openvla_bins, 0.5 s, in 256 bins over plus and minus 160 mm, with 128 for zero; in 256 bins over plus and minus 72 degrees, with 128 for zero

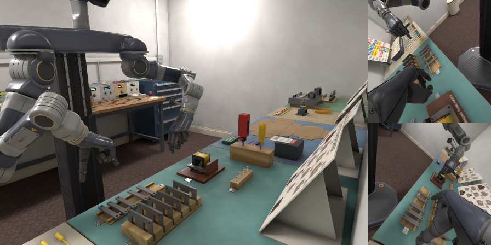R -248 140 719, 5 96 29, 61 -25 75, 71, tips 15 -12 123, 15 105 124, 6 44 74, -10 40 66, -21 39 59. L -16 100 989, 13 95 29, 61 -31 73, 3, tips 18 -56 117, 21 -87 125, 5 -61 104, -9 -33 67, -20 -34 62. Base. Camera 479, -2 -97 -25

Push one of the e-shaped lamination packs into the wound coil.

128 128 128 128 128 128 189 128 128 128 128 128 128 128 128 128 128 128 128 128 128 128 132 134 103 121 126 135 22 128 128 128 128 128 128 128 121 134 128 128 128 128 128 128 128 128 128
